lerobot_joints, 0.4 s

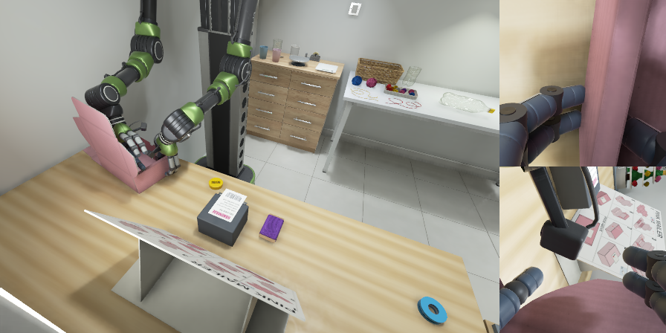R joints -16 19 66 25 -68 -59, 627 92 147, 33 88 -34, 12 32 94, 66, tips 0 -42 145, 12 41 147, -12 41 146. L joints -6 11 70 42 -81 77, 528 95 23, 10 -4 -99, -17 -99 2, 3, tips 0 15 143, 12 -5 144, -12 -6 144. Torso joints 706. Base. Camera 1028 608 619, -72 -26 -64, -39 92 7
{"right_j1.pos": -16.2, "right_j2.pos": 19.4, "right_j3.pos": 65.9, "right_j4.pos": 25.4, "right_j5.pos": -68.1, "right_j6.pos": -59.2, "right_grip.pos": 52, "right_thumb_x.pos": 0.0, "right_thumb_y.pos": -41.9, "right_thumb_z.pos": 145.4, "right_index_x.pos": 11.5, "right_index_y.pos": 40.7, "right_index_z.pos": 146.9, "right_middle_x.pos": -11.5, "right_middle_y.pos": 40.8, "right_middle_z.pos": 146.4, "left_j1.pos": -6.3, "left_j2.pos": 10.6, "left_j3.pos": 70.2, "left_j4.pos": 42.1, "left_j5.pos": -80.7, "left_j6.pos": 77.2, "left_grip.pos": 2, "left_thumb_x.pos": 0.0, "left_thumb_y.pos": 14.9, "left_thumb_z.pos": 142.7, "left_index_x.pos": 11.5, "left_index_y.pos": -5.0, "left_index_z.pos": 144.3, "left_middle_x.pos": -11.5, "left_middle_y.pos": -5.8, "left_middle_z.pos": 144.1, "t1.pos": 706.4, "forward.pos": 0.0, "left.pos": 0.0, "turn_left.pos": 0.0}

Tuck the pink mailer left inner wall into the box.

{"right_j1.pos": -16.7, "right_j2.pos": 20.1, "right_j3.pos": 63.6, "right_j4.pos": 25.4, "right_j5.pos": -66.3, "right_j6.pos": -58.9, "right_grip.pos": 52, "right_thumb_x.pos": 0.0, "right_thumb_y.pos": -41.1, "right_thumb_z.pos": 145.6, "right_index_x.pos": 11.5, "right_index_y.pos": 40.6, "right_index_z.pos": 147.0, "right_middle_x.pos": -11.5, "right_middle_y.pos": 40.1, "right_middle_z.pos": 146.6, "left_j1.pos": -6.2, "left_j2.pos": 10.5, "left_j3.pos": 70.3, "left_j4.pos": 42.2, "left_j5.pos": -80.8, "left_j6.pos": 77.1, "left_grip.pos": 0, "left_thumb_x.pos": 0.0, "left_thumb_y.pos": -5.1, "left_thumb_z.pos": 133.7, "left_index_x.pos": 11.5, "left_index_y.pos": 13.6, "left_index_z.pos": 134.5, "left_middle_x.pos": -11.5, "left_middle_y.pos": 12.2, "left_middle_z.pos": 134.1, "t1.pos": 706.4, "forward.pos": 0.0, "left.pos": 0.0, "turn_left.pos": 0.0}
